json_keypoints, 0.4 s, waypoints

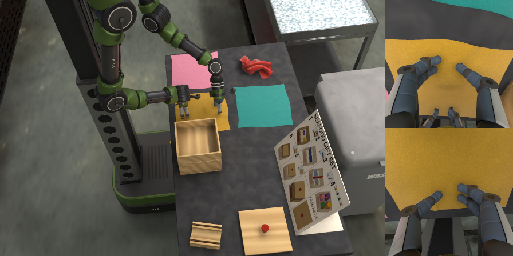R 255 -67 17, 1 0 -100, 0 -100 0, 28, tips 0 -21 146, 12 24 147, -12 23 147. L 425 -68 17, 0 0 -100, 1 -100 0, 31, tips 0 22 145, 12 -22 146, -12 -29 147. Base. Camera 300 -1272 1566, -1 58 -81, 99 -8 -7
{"right": {"points": [254.7, -67.5, 137.3, 255.3, -43.3, 17.4, 255.4, -90.9, 17.3], "thumb": [0.0, -21.3, 145.5], "index": [11.5, 23.9, 146.9], "middle": [-11.5, 22.8, 146.7]}, "left": {"points": [424.2, -68.3, 137.2, 425.0, -93.6, 17.2, 424.5, -42.9, 17.2], "thumb": [0.0, 21.9, 145.4], "index": [11.5, -22.5, 146.3], "middle": [-11.5, -29.2, 146.8]}, "base": [0.0, 0.0, 0.000]}

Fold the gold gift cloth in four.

{"right": {"points": [254.6, -67.5, 136.0, 254.9, -50.2, 16.1, 255.0, -83.4, 16.0], "thumb": [0.0, -13.4, 145.5], "index": [11.5, 16.0, 146.6], "middle": [-11.5, 15.7, 146.4]}, "left": {"points": [424.4, -68.2, 135.8, 425.3, -88.9, 15.9, 424.9, -48.6, 15.7], "thumb": [0.0, 14.2, 145.4], "index": [11.5, -16.2, 146.3], "middle": [-11.5, -29.0, 146.7]}, "base": [0.0, -0.2, 0.000]}
